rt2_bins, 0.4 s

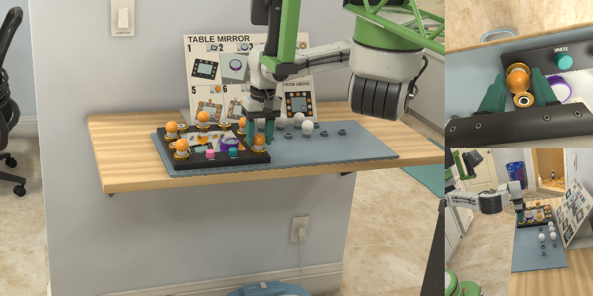R 713 107 68, 0 0 -100, 0 100 0, 43. Base. Camera -710 668 730, 87 -28 -41, -28 -96 5

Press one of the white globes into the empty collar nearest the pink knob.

0 129 128 143 128 128 128 135 128 128 128
